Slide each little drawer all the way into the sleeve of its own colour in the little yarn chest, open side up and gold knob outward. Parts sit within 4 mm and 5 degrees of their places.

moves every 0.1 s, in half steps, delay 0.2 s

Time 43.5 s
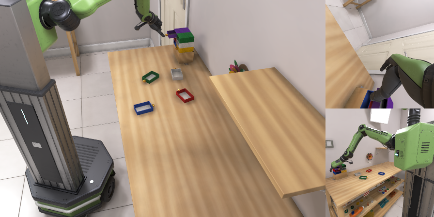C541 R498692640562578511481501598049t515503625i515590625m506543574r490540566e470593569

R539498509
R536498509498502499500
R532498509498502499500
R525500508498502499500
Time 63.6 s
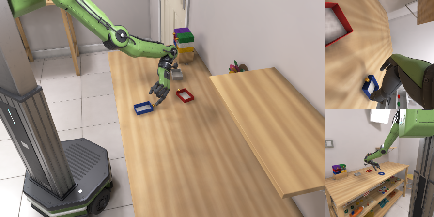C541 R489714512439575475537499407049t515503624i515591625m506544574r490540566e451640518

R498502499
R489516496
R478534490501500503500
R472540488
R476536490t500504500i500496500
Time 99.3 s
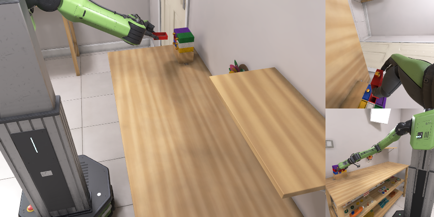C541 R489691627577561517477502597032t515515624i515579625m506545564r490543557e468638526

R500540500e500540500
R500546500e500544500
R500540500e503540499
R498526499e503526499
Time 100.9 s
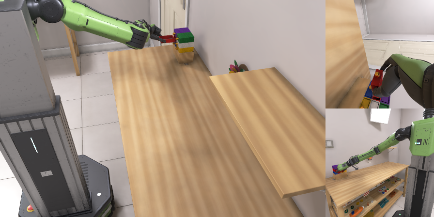C541 R499698629579559519477499597032t514515625i516579626m506545564r490543557e470644527

R514500504
R514502504
hold
R502498501
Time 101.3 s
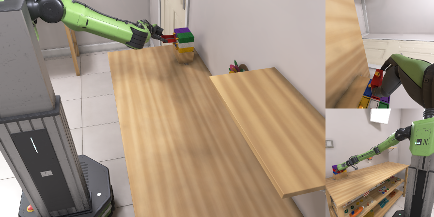C541 R502698630579558520477499597032t515515624i516579625m506545564r490543557e470645528

hold
hold
R512500503499500497500
R526500506500502496500
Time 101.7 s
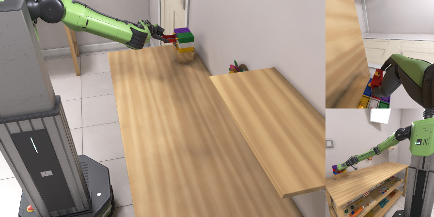C541 R503698630579558520477499597032t515515624i516579625m506545564r490543557e470645528

R533502507
R528502507502500497500t501506500i500495500
R519500504t500502500i500498500
Rt500499500i500501500
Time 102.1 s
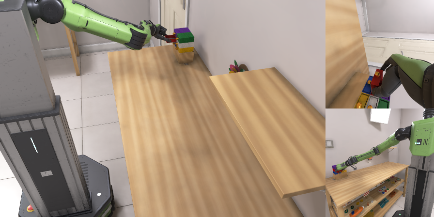C541 R508698631581556519478499597032t515515624i516579625m506545564r490543557e468646530

Rt500498500i500502500
Rt500497500i500503500
Rt500496500i500504500
Rt500496500m500499504r500498504
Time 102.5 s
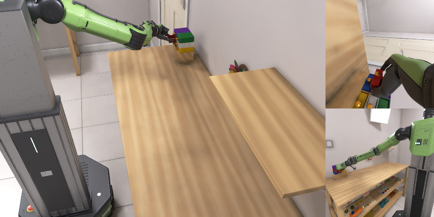C541 R510698632581555519477499597035t515513624i516581626m506545564r490543557e468646530

Rm500500506r500498506
R496500500500500500500t500496500i500504500m500500506r500498506
R478500494497500501500t500494500i500506500m500500506r500499505
R457504491496500502500
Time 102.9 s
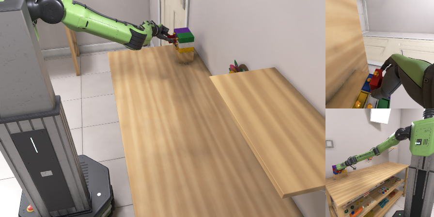C541 R510698632581555519477499597040t515509625i516585626m506544569r490541562e468646530

R450504503
R452508518m500500501r500500501
R459508531
R464506537500498500500
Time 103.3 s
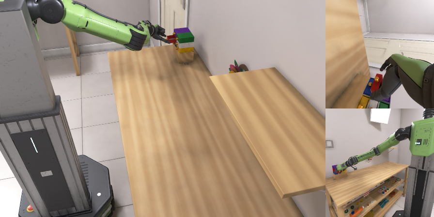C541 R502699632580557519477500597049t515503625i516590626m506544573r490540565e467650530

R485500533
R505498526503500499500
R524496519504502498500
R534496513
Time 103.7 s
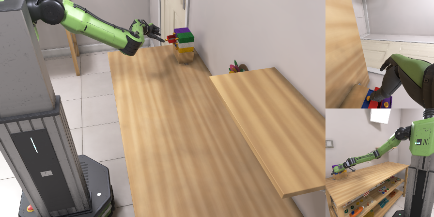C541 R497700639580557519477500597049t515503625i516590626m506544574r490540566e461656536

R541496510502500497500
R541498510502500497500
R534498508502502497500
R526498506
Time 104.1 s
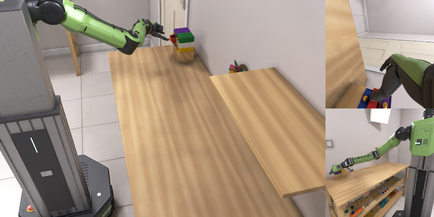C541 R504699642581555519477499597049t515503624i516590626m506544574r490540566e459655539

R514498504503500499500
R504498500
hold
hold
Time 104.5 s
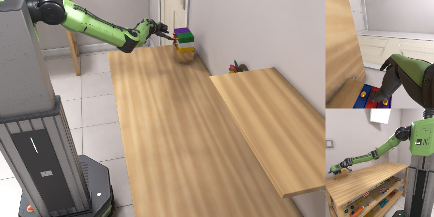C541 R508699643582554519478498598050t515502624i516590626m506544574r490540566e459655541

hold
R480500495499500502500
R459496490499498502500
R445478487499498502500
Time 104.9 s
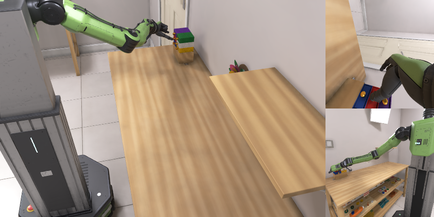C541 R508699643582554519478498598050t515502624i516590626m506544574r490540566e459655540

R439458485
R431448483
R428446484
R441454486501502498500
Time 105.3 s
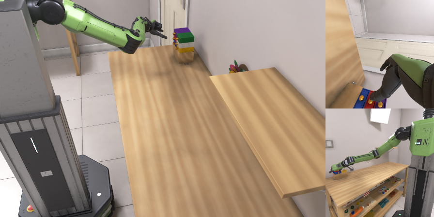C541 R496693640581555520477498597049t515503624i516590626m506544574r490540566e464652534

R458468489
R478484494
hold
hold
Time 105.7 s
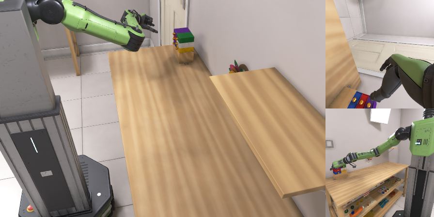C541 R486684638582554520478498597049t515503624i516590626m506544574r490540566e466649533

hold
R497500501
hold
hold
R500500500
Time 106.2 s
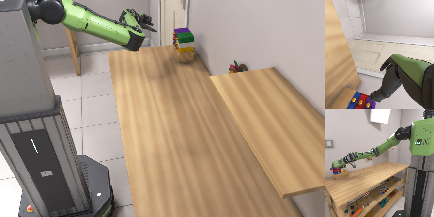C541 R485684637582554520478498597049t515503624i516590626m506544574r490540566e466649533

hold
hold
hold
hold
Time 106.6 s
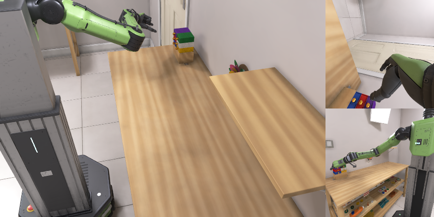C541 R485684637582554520478498597049t515503624i516590626m506544574r490540566e466649533

hold
hold
hold
